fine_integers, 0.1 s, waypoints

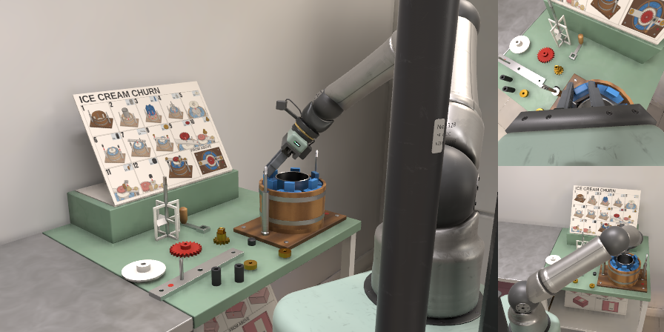R 642 -83 165, 35 55 -76, 84 -54 0, 28. Base. Camera -409 505 512, 86 -43 -27, -45 -89 -1
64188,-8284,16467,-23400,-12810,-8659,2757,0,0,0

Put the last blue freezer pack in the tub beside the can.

64113,-8329,14129,-23418,-12813,-8657,1348,17,-1,-8
